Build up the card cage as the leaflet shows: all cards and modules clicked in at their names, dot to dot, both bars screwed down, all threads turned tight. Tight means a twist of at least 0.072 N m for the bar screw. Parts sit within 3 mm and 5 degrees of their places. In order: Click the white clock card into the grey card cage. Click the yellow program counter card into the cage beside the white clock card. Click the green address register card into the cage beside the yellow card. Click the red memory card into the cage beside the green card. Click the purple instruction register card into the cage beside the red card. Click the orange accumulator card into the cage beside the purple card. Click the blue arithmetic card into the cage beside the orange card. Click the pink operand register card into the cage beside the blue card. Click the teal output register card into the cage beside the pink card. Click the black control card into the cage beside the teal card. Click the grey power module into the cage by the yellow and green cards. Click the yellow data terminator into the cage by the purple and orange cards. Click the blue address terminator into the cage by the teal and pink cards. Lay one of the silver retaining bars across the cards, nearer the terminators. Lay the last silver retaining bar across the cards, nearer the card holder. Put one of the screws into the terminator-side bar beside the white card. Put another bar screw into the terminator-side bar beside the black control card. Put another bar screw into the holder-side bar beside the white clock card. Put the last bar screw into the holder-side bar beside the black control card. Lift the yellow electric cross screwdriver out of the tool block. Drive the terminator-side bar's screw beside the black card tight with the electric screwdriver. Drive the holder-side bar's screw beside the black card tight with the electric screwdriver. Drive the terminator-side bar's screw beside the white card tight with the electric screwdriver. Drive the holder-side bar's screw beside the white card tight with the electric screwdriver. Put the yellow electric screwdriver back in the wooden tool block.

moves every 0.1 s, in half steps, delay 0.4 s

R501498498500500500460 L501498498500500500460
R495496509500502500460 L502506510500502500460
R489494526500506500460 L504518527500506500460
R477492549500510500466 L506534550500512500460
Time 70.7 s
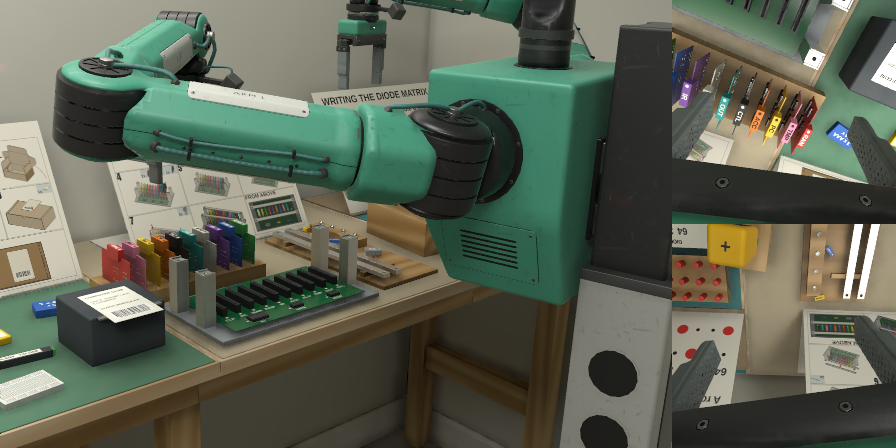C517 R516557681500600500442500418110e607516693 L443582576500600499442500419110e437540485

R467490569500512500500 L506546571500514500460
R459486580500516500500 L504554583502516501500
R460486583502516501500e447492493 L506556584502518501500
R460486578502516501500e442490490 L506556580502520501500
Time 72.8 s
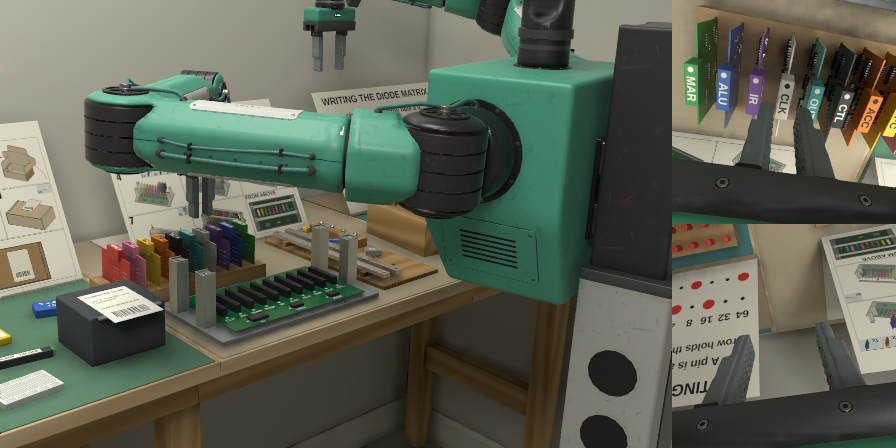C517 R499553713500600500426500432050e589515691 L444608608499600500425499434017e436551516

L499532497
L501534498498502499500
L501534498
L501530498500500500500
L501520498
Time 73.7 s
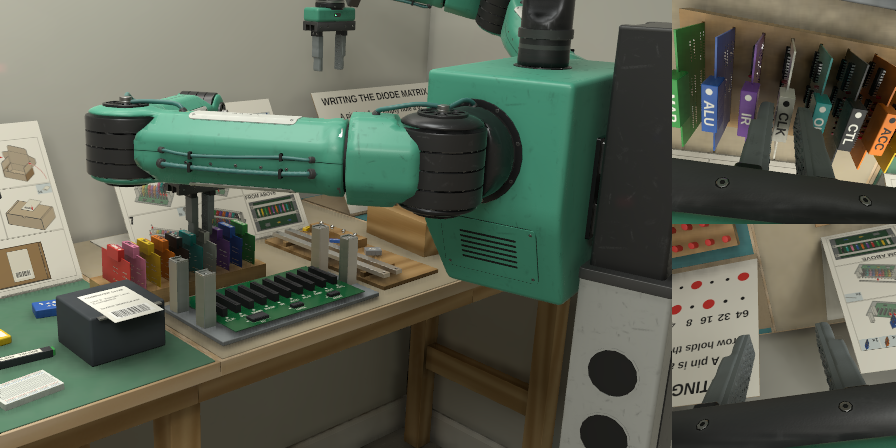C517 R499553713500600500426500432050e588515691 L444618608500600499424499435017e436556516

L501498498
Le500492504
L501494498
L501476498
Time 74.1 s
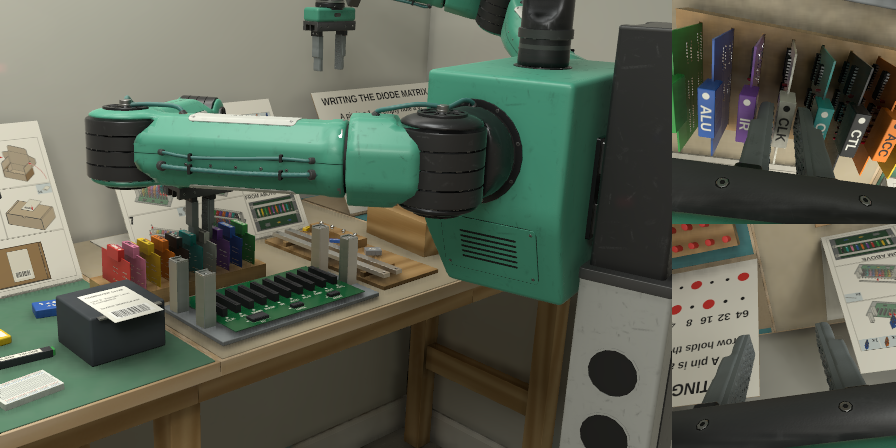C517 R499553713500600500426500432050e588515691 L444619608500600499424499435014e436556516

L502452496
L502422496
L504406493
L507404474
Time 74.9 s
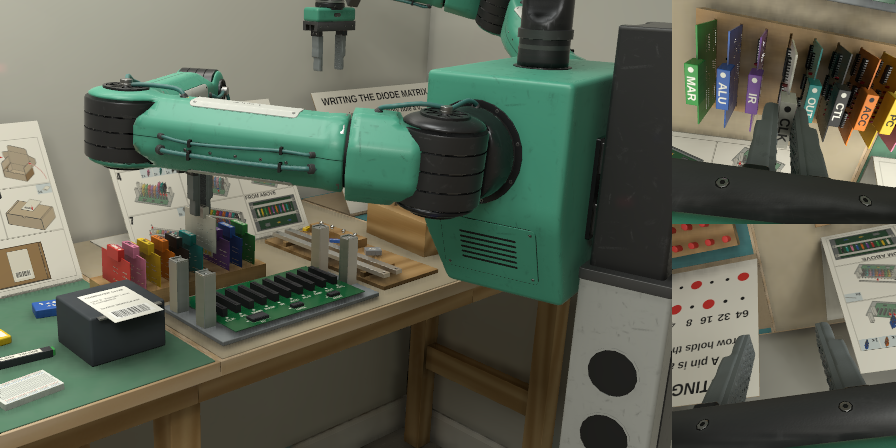C517 R499553713500600500426500432050e588515691 L444604608500600499424499435011e436549515

L525500387
L524508388e507508398
L523518395498498499500e512512403
L516544421e511522422
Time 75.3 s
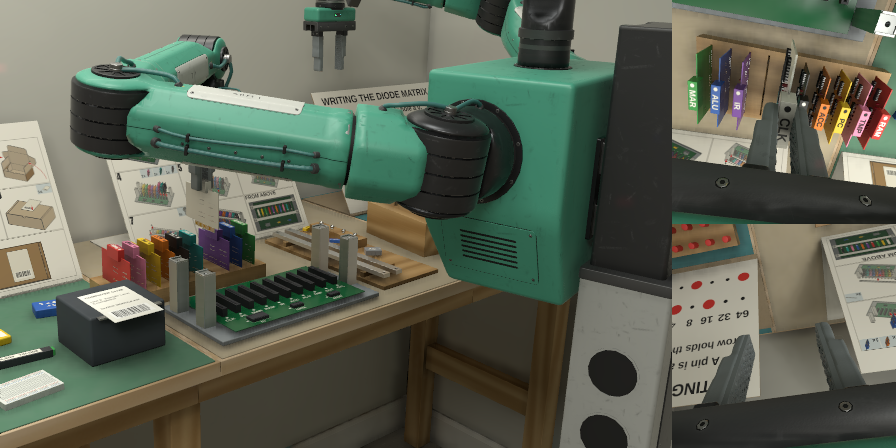C517 R499553713500600500426500432050e588515691 L448592593500600500425500434011e435544501

L510568451e507530452
L505570478
L504554493500500500500
L503530499
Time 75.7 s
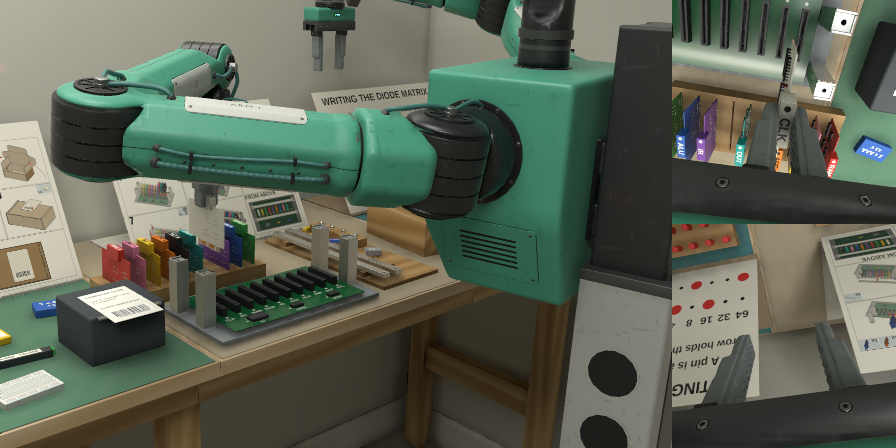C517 R499552712500600500426500432050e588515691 L453593571500600500425500433011e437545479

hold
hold
hold
L503512499
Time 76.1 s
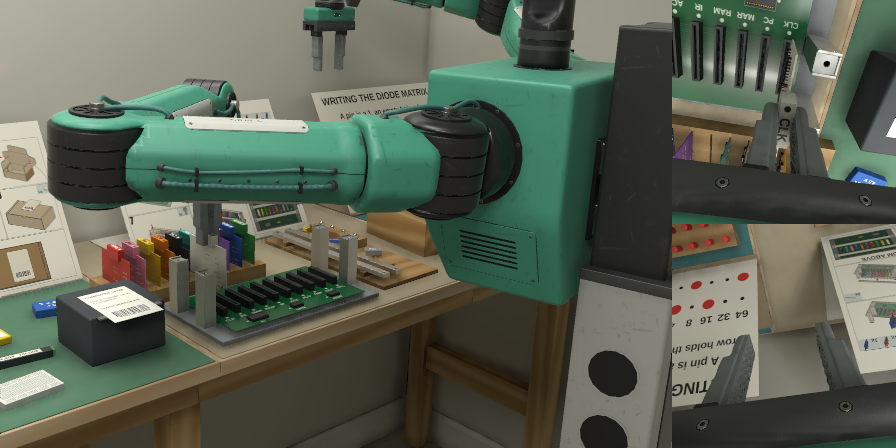C517 R499553713500600500426500432050e588515691 L454607564500600499426500433011e438551473

L504526500
L504526500
L503518499
L504516497
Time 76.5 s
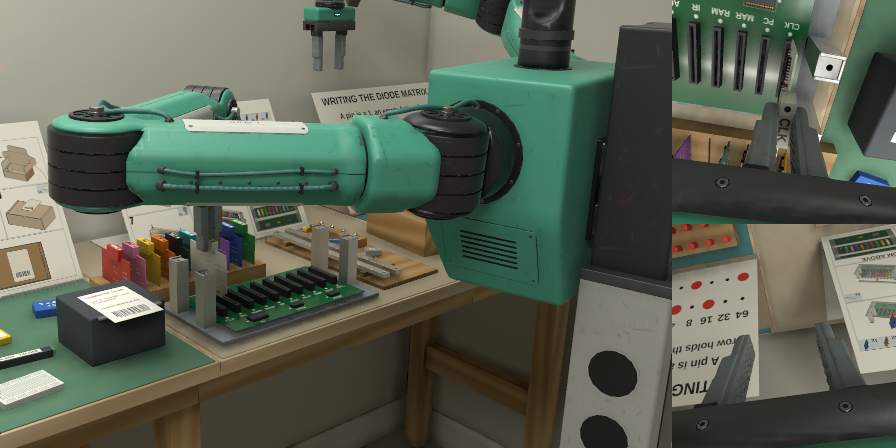C517 R499552712500600500426500432050e588515691 L454608564500600500426500433011e438552473

L501520498
L500520500
L501524498
L501526498
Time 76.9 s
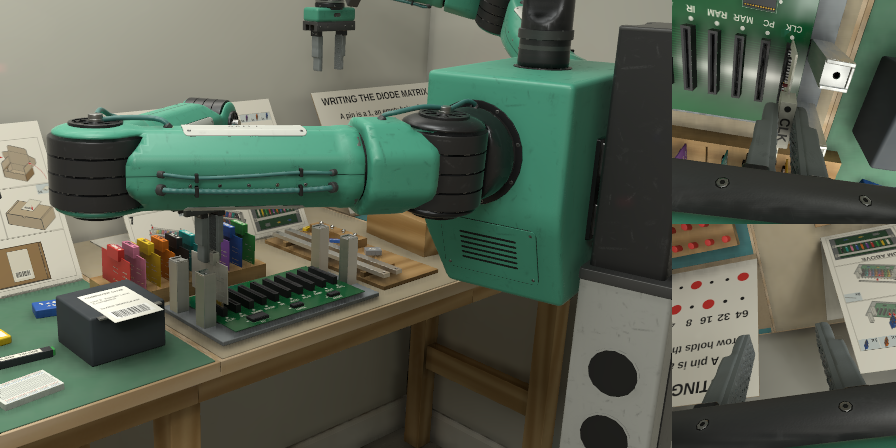C517 R499553713500600500426500432050e588515691 L455613564500600500426500433011e438554473

L501524498
L501512498
L501500498
L501496498
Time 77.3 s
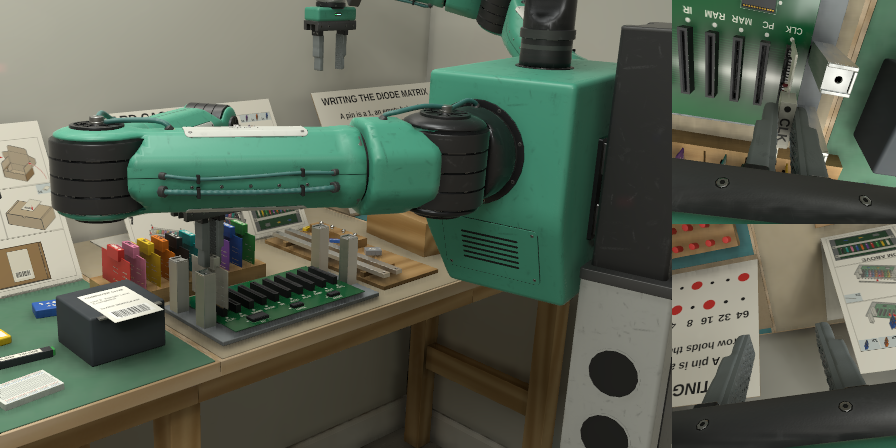C517 R499552712500600500426500432050e588515691 L455615564500600499426500433011e438555473

hold
hold
hold
L501498498500498500510
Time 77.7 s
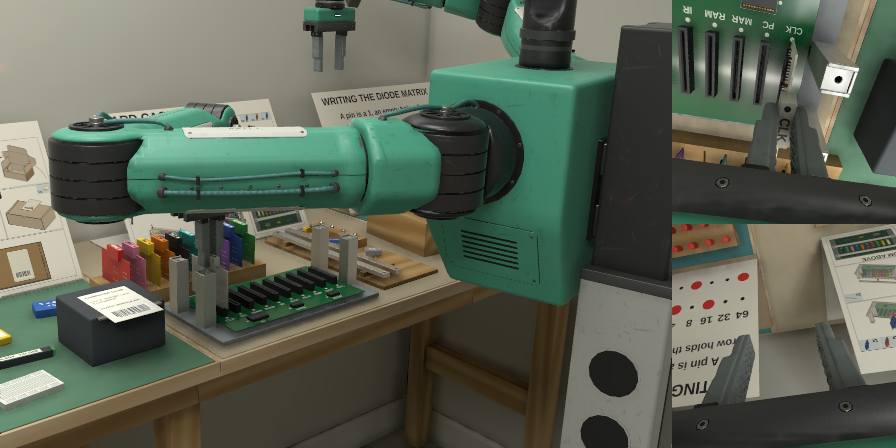C517 R499553713500600500426500432050e588516691 L455615564500600499426500433011e438555473

L501496498500498500507
L503478499
L499460502
L488460510
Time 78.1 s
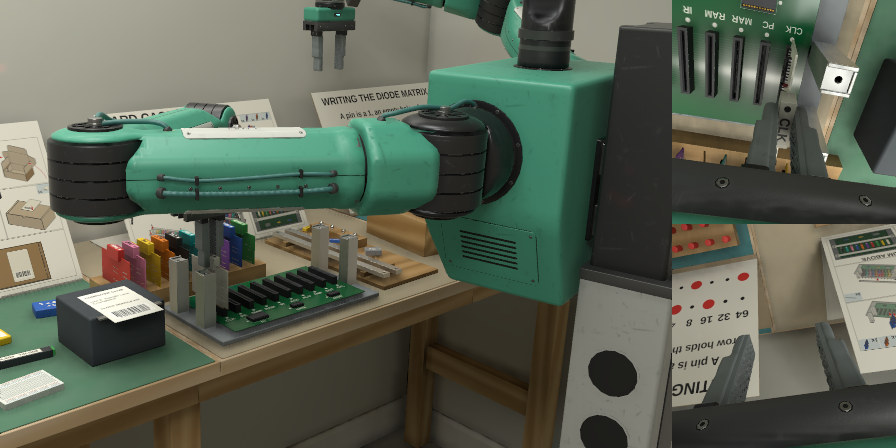C517 R499552713500600500426500432050e588515691 L455615564500600499426500433011e438555473

L475470523500502500500e495480522
L454488542
L437502557
L427512564502502501500
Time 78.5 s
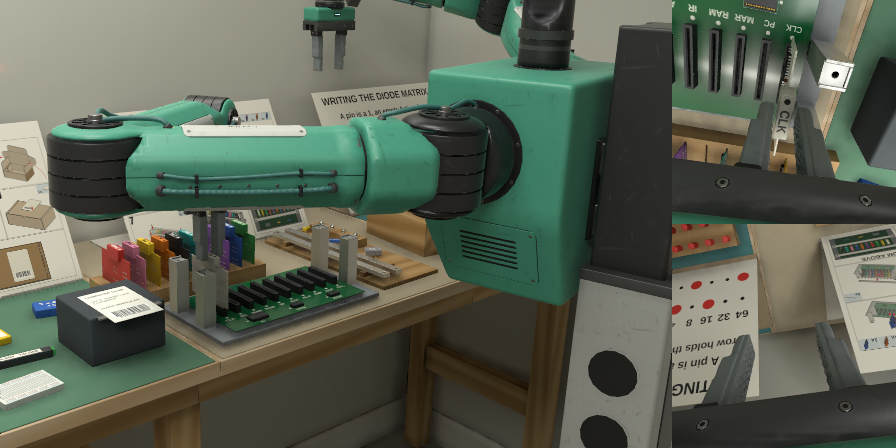C517 R499552713500600500426500432050e588515691 L454611564500600499426500432018e438553473

L424512564
L425510563
L431508559
L447508547501502503500
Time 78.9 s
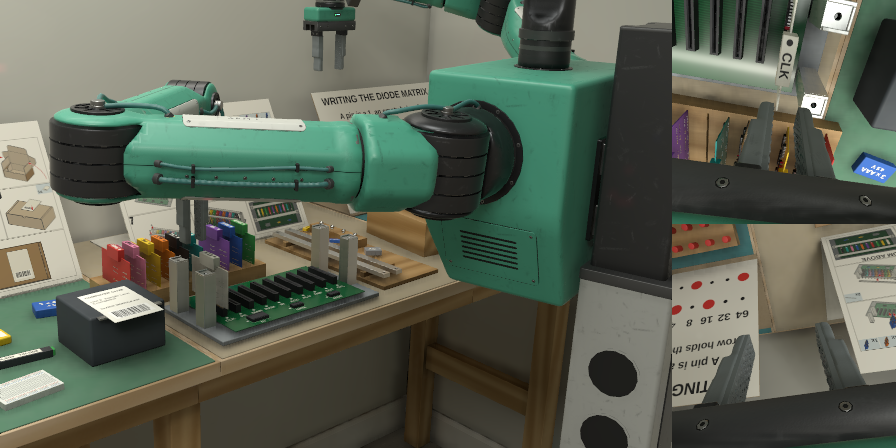C517 R499552713500600500426500432050e588516691 L445608572501600499426500433018e436551480

L463506533
L483502516
L495498504
hold
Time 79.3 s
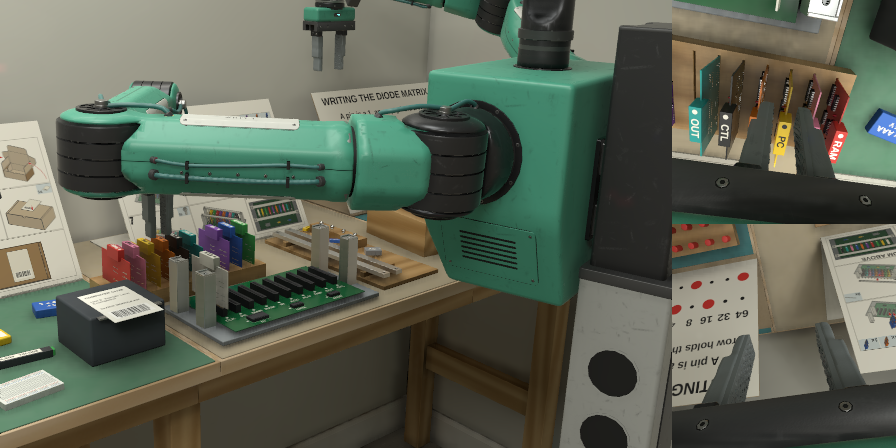C517 R499552713500600500426500432050e588515691 L429610585501600500425500434018e435553493

L501498498500500500500
hold
L501502498
L500512500
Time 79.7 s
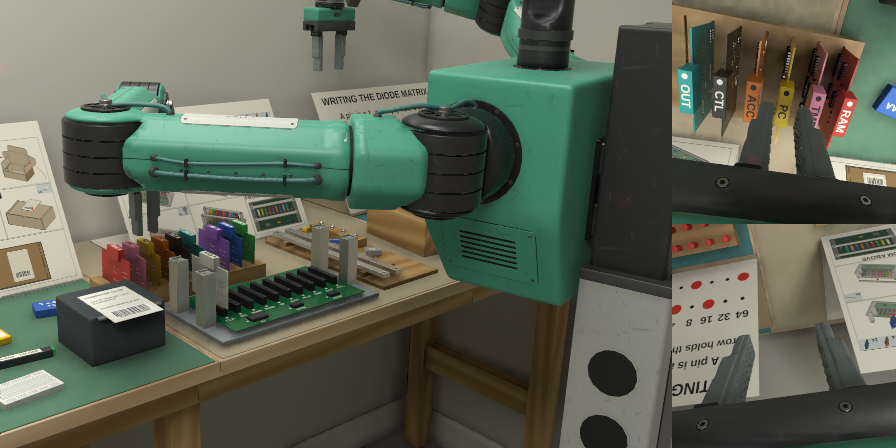C517 R499553713500600500426500432050e588515691 L424611590500600500425500434018e434554497

L500524500499500502500e500504513
L500534500
L501534498
L501524498
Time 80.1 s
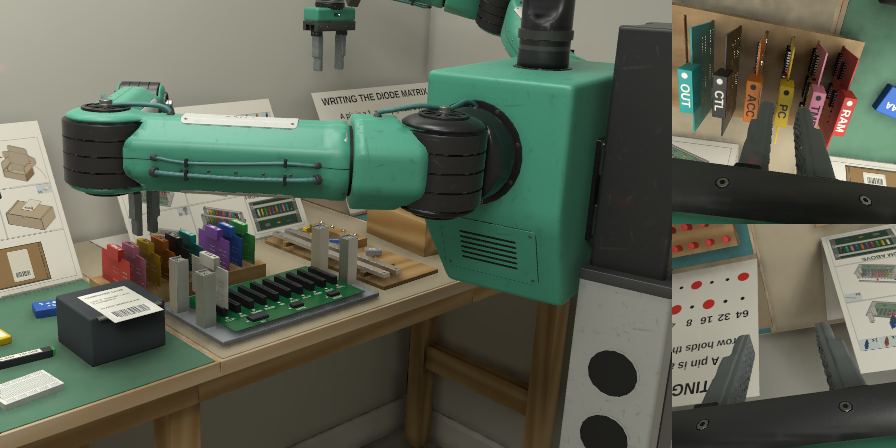C517 R499553713500600500426500432050e588515691 L424612590500600500425500434018e434554498

hold
hold
L501498498500500500482
L501498498
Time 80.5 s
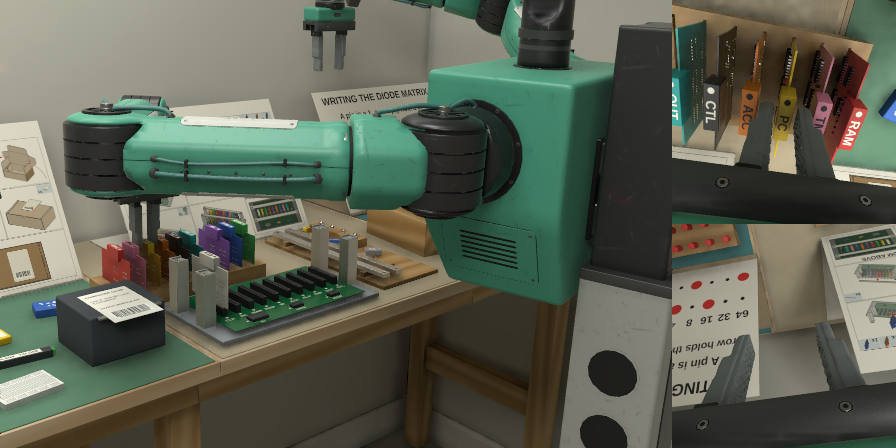C517 R499553713500600500426500432050e588515691 L424618590499600499425499434018e434555498

hold
hold
L501494498
L501476498
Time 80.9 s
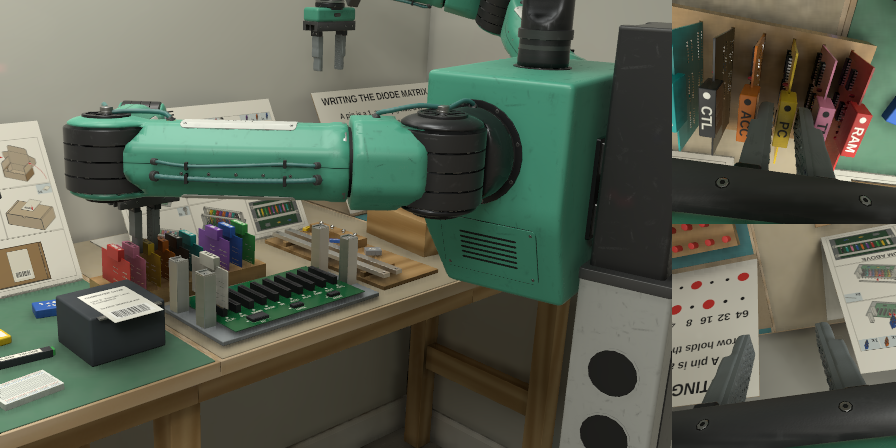C517 R499553713500600500426500432050e588515691 L423619590499600499425499434014e434556498

L501454498
L504432497
L504414497
L510404494
L518404487
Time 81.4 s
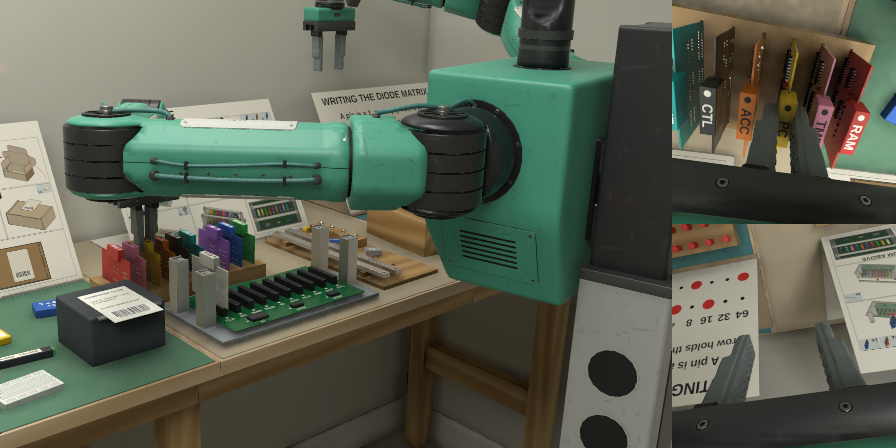C517 R499553713500600500426500432050e588515691 L423617590499600499425499434011e434555498

L541420474
L564448459e504472466
L581474447499498497500
L587490444
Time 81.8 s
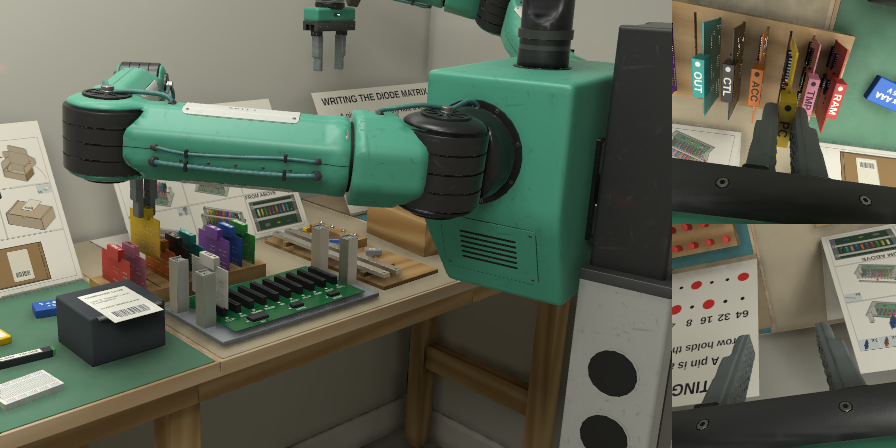C517 R499553713500600500426500432050e588515691 L425598590499600499425499434011e435546497

L588500442
L587508444
L579530451
L567554458501498498500
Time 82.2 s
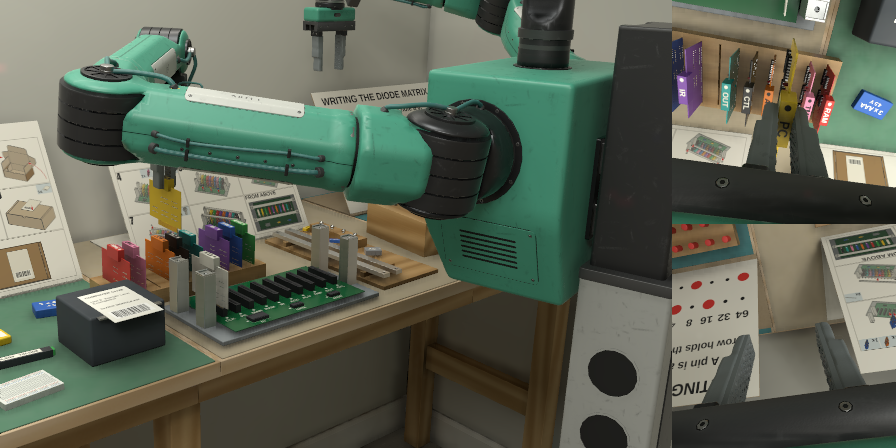C517 R499552713500600500426500432050e588515691 L436589583499600499425499434011e436542490

L543578473e500532482
L519588489e498534495
L505576498
L501554498
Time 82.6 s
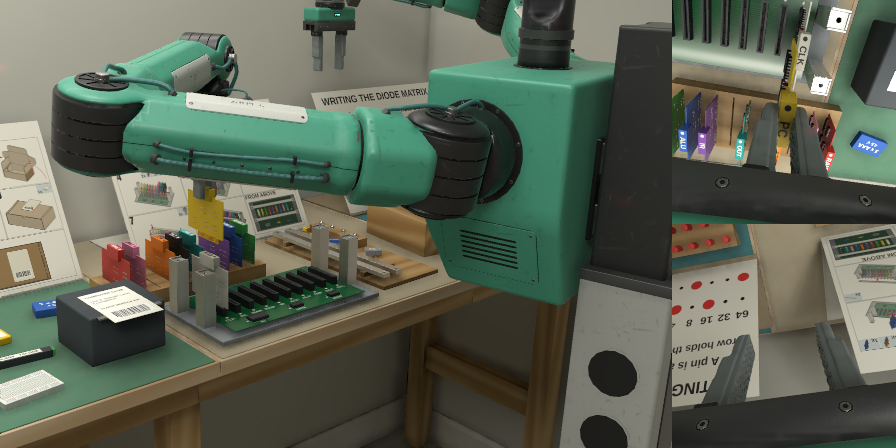C517 R499552712500600500426500432050e588515691 L454591572500600499425499434011e437544482

L501524498
hold
L503498499
hold
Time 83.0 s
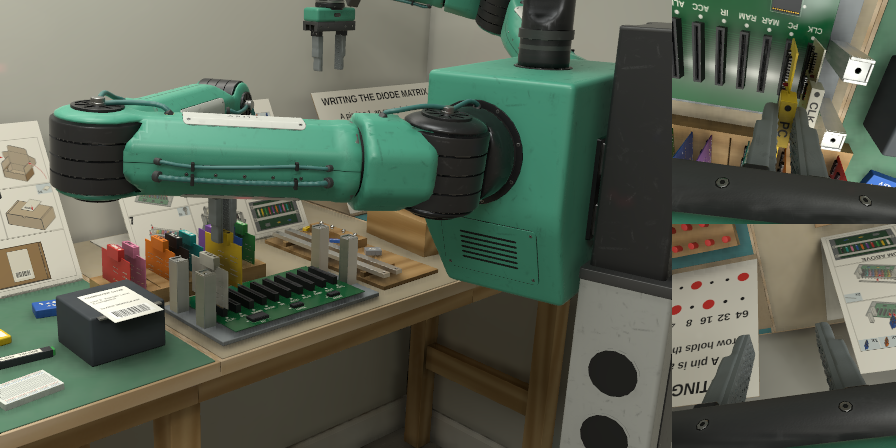C517 R499553713500600500426500432050e588516691 L459608569501600499426500433011e437551479

hold
hold
L501502498
L501504498
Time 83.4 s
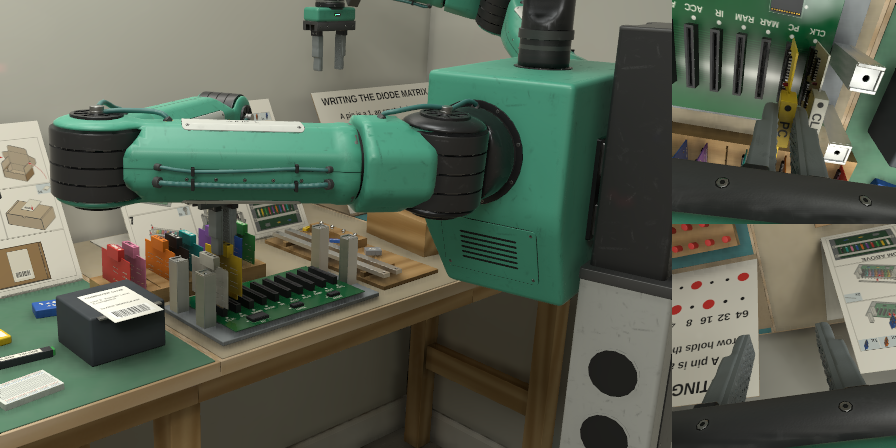C517 R499552713500600500426500432050e588515691 L459611569500600500426500433011e437553479

L501510498
L501514498
L501518498
L501518498
L501520498
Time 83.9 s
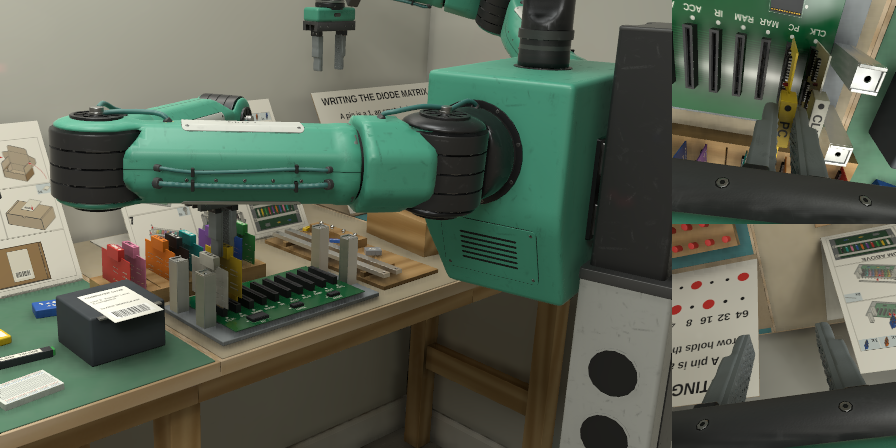C517 R499552713500600500426500432050e588515691 L459612569500600500426500433011e437553479

L501526498
L501528498
L501524498
L501512498
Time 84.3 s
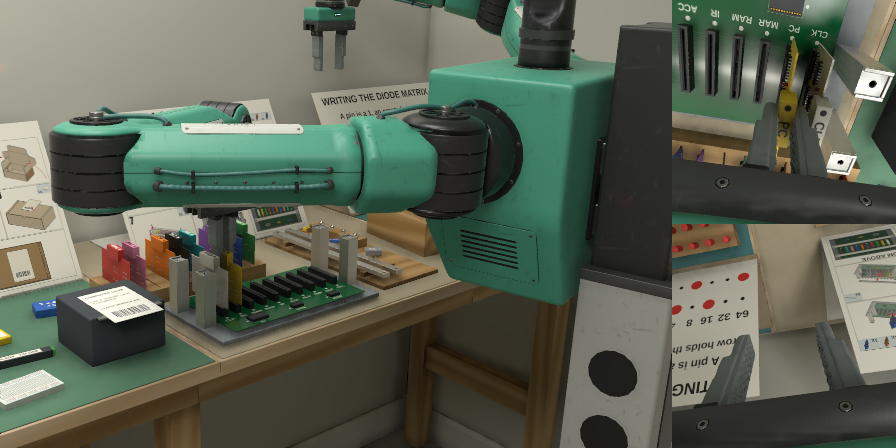C517 R499552712500600500426500432050e588515691 L459614569500600500426500433011e436554479

L501498498
L501496498
hold
hold
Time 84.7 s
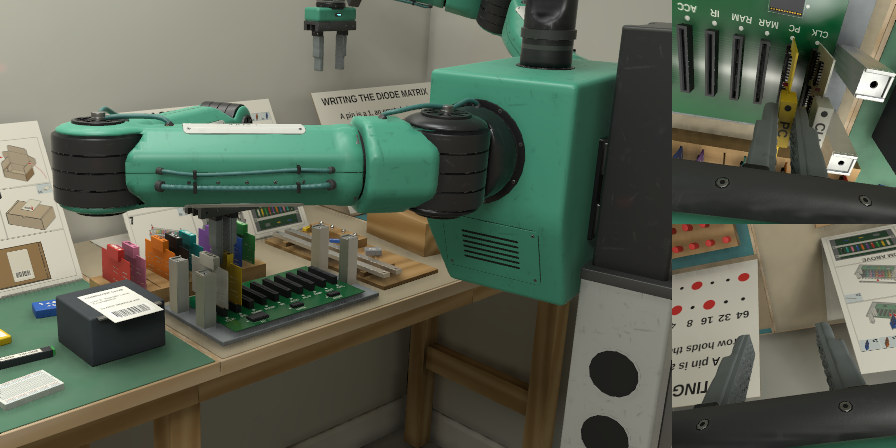C517 R499552712500600500426500432050e588515691 L459615569500600500426500433011e436555479

hold
L501496498498500499510
L501494498500500500507
L501478498
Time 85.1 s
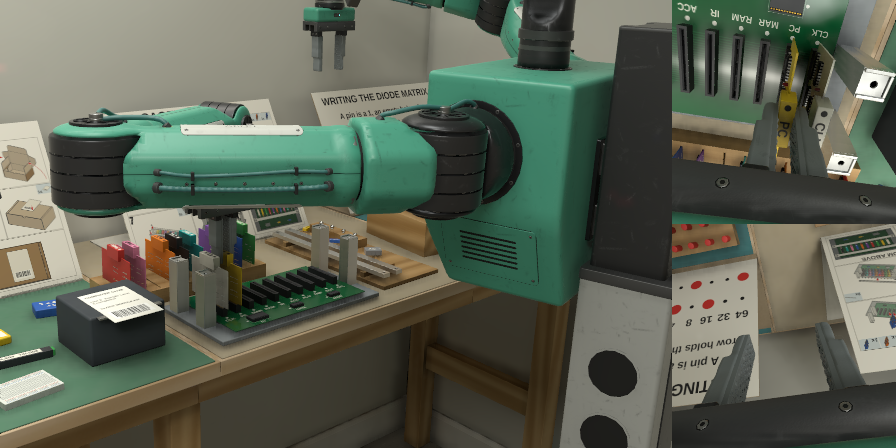C517 R499553713500600500426500432050e588516690 L459615569500600500426500433011e436555479

L502460501
L502458517
L504472540e493482548
L503488569e491486574
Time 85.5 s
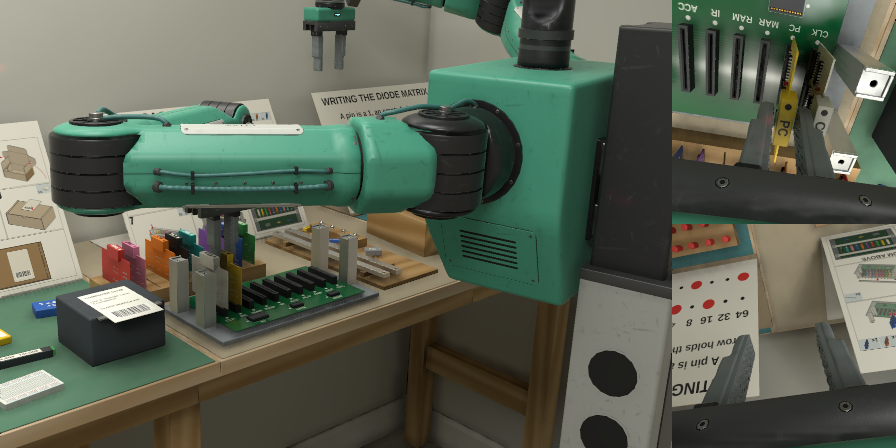C517 R499552713500600500426500432050e588515691 L459614569500600500426500433018e436555479

L505502590500502500500
L507508600
L506506602
L506508602
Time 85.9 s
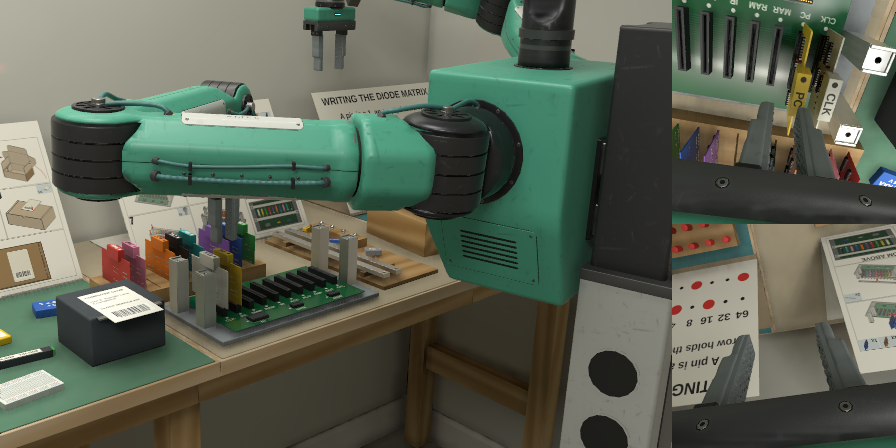C517 R499552712500600500426500432050e588515691 L459607575500600500426500433018e436551483

L504508601
L505508599
L505508595502502501500
L505506574
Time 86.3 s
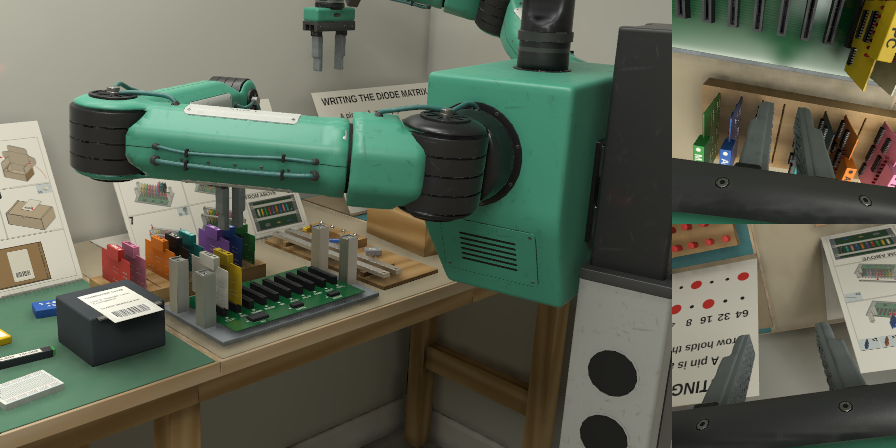C517 R499553713500600500426500432050e588516690 L460609596500600499425500434018e435551504

L503504551
L501502525
hold
hold
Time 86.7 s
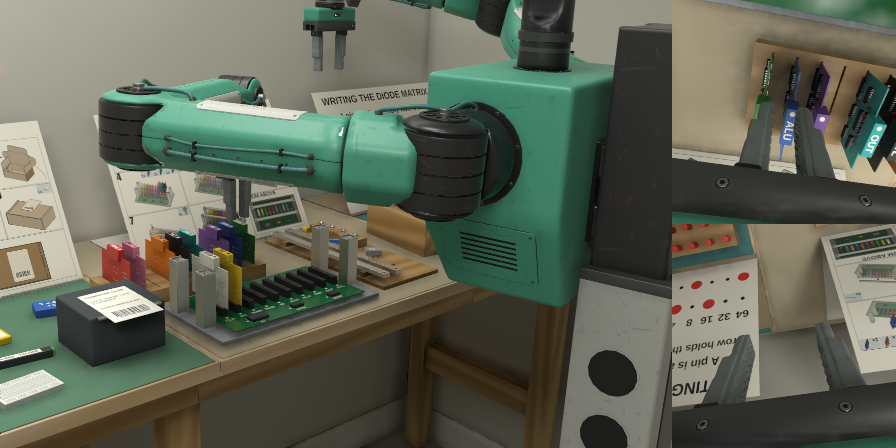C517 R499553713500600500426500432050e588516690 L460611617500600499425500434018e438552525

hold
L500512496499500502500
L498526495
L500534496
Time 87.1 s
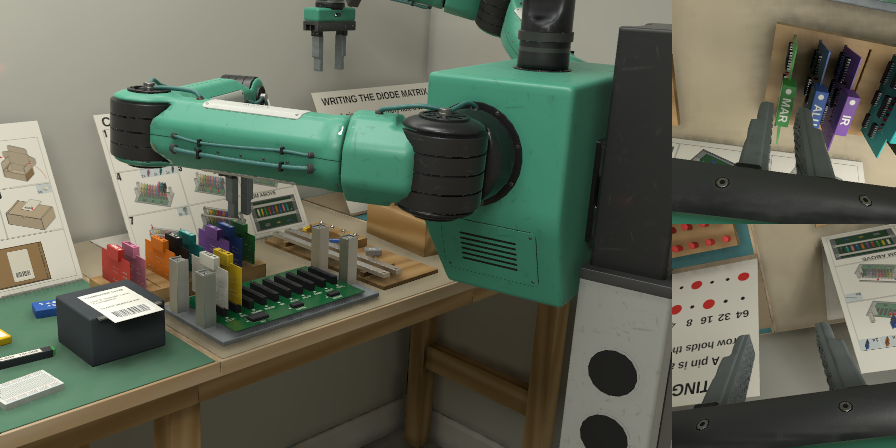C517 R499553713500600500426500432050e588516690 L460611622500600500425500434018e440553532

L499530497
L502520496
hold
hold
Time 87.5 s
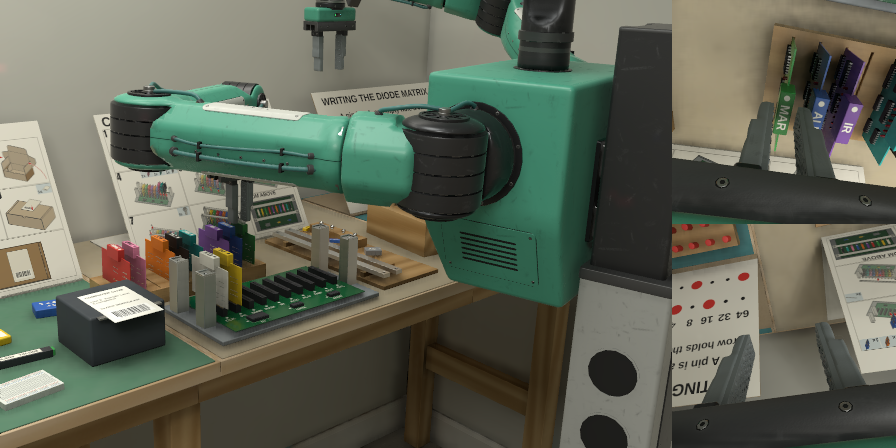C517 R499553713500600500426500432050e588516690 L460615622499600499425499434018e440554532

L499496497502500501482
hold
hold
hold
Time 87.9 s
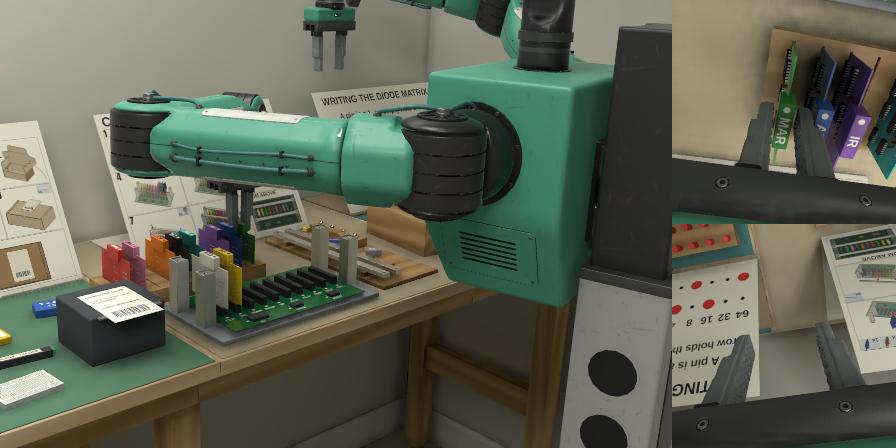C517 R499553713500600500426500432050e588516690 L460619621499600499425499434018e440557532

L501496498
L501478498
L501454498
L502430496e502460501
L501414494
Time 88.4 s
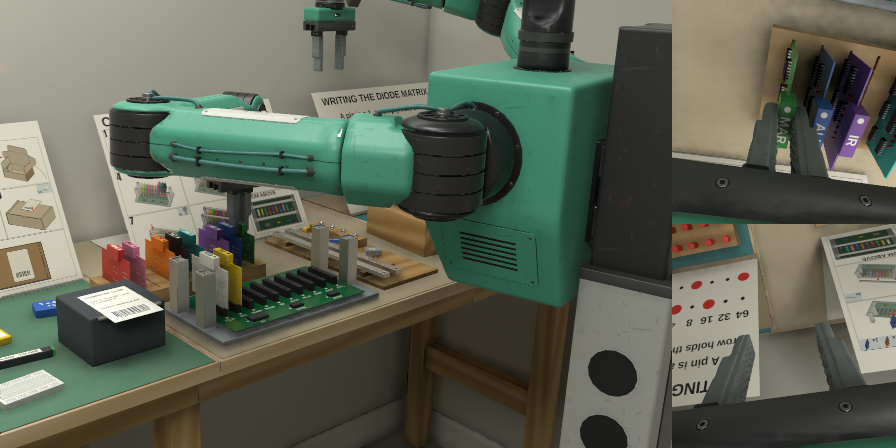C517 R499553713500600500426500432050e588516690 L460619621499600500425499434011e440556531

L501406480
L504412462
L505438433
L506466409
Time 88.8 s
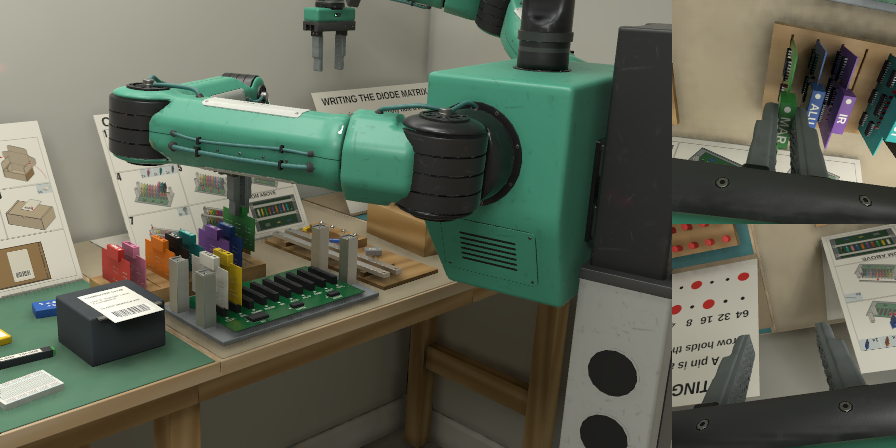C517 R499553713500600500426500432050e588516690 L460608622499600500425499434011e440552531

L507488395
L507496391498498499500
L507500391
L508502392
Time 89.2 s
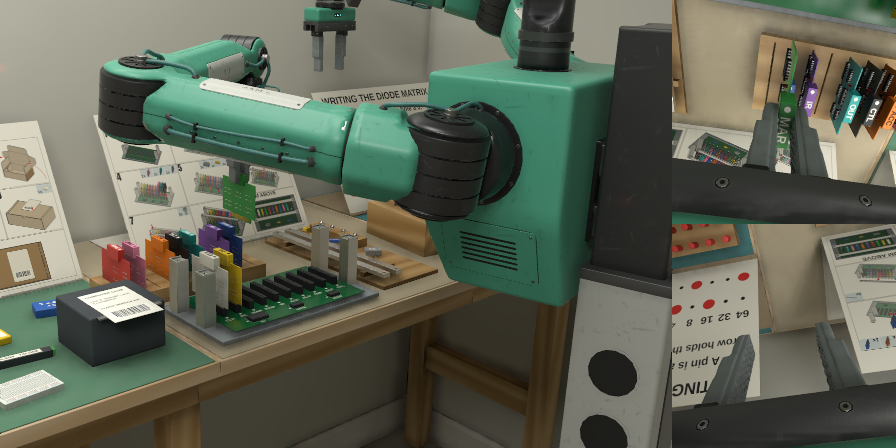C517 R499553713500600500426500432050e588516690 L461593612499600500425499434011e438543524

L507516398499500497500e498508404
L506534409e501520415
L504562435e502534440
L502582465500498500500e501542471
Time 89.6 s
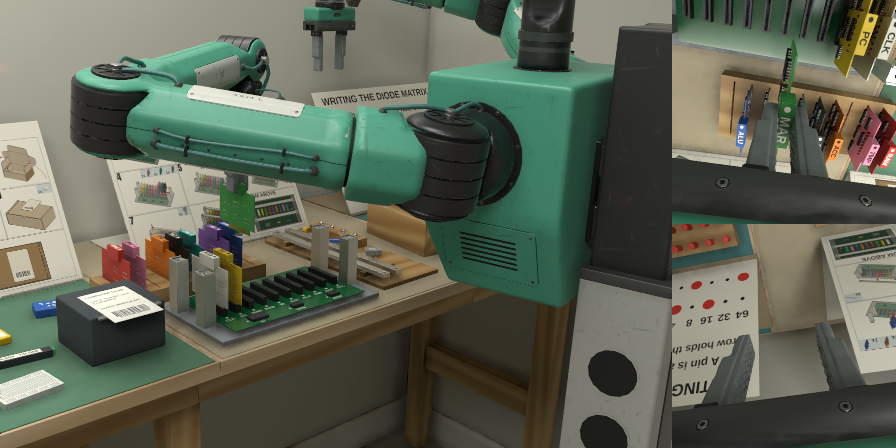C517 R499553713500600500426500432050e588516690 L463592587499600500425499434011e435544499

L500574487
L502552496
L503526499
hold
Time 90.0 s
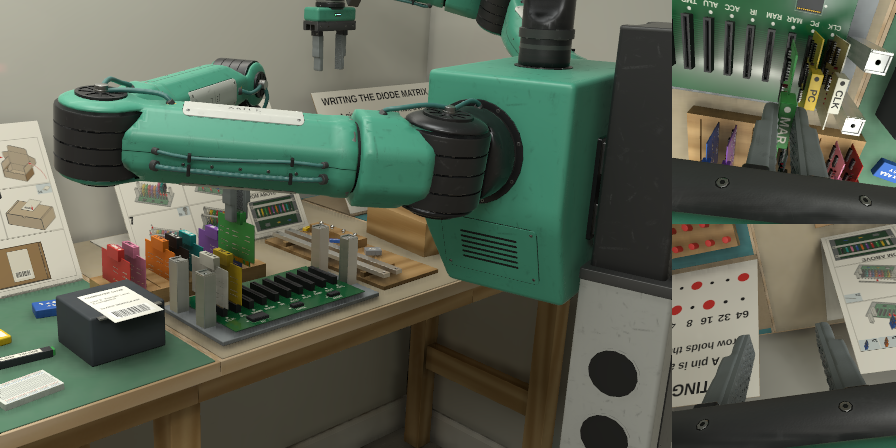C517 R499552712500600500426500432050e588515691 L464601573500600500425500434011e436547486

hold
hold
L503502499
L504506497499500497500
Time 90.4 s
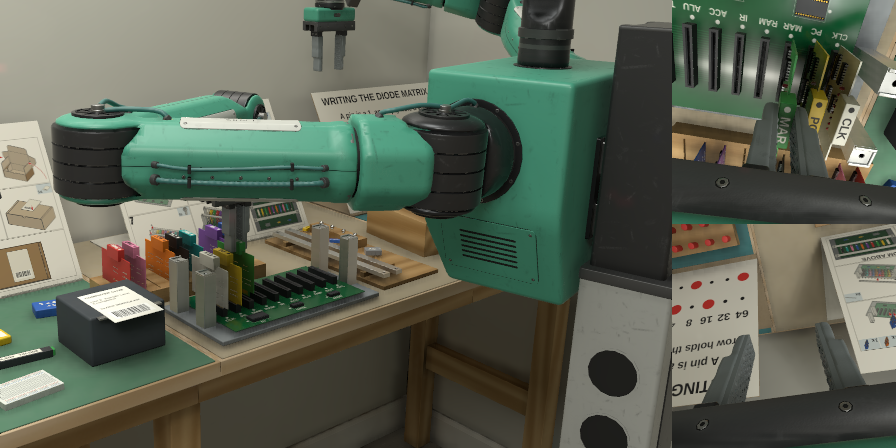C517 R499553713500600500426500432050e588515691 L464611573500600500426500433011e435553485

L504510497
L501512498
L501516498
L501520498
L501522498
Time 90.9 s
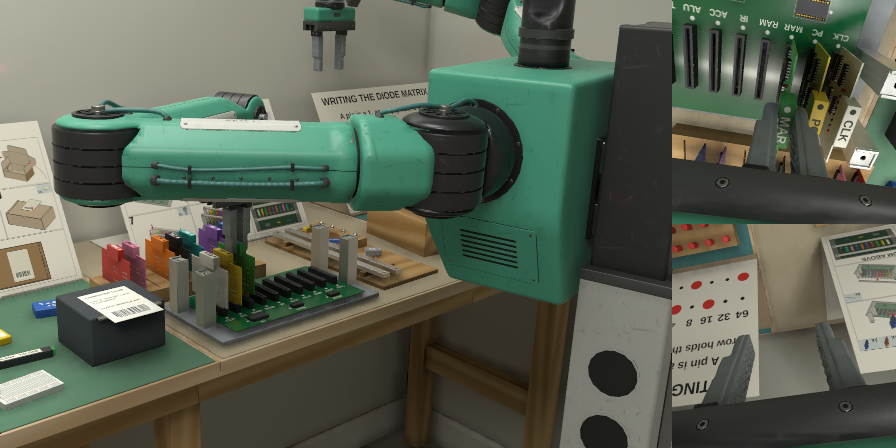C517 R499553713500600500426500432050e588515691 L464612573501600500426500433011e435554485

L501526498
L501528498
L501526498
L501514498
